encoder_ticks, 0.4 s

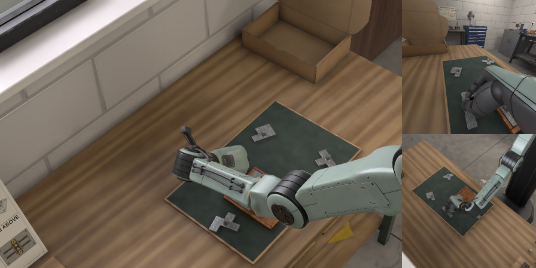R joints -3 33 42 -48 -82 150, 690 -147 35, 43 -31 -85, -58 -81 0, 0, tips 21 44 148, 22 71 150, 8 53 85, -14 48 76. Torso joints 794. Base. Camera -140 700 1479, 49 -45 -74, -71 -70 -5
2010,2420,2523,1503,1114,3758,0,21,44,148,22,71,150,8,53,85,-14,48,76,794,0,0,2048

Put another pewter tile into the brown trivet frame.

2013,2338,2719,1505,1088,3632,0,21,51,147,22,64,148,8,53,79,-14,49,71,794,0,0,2048
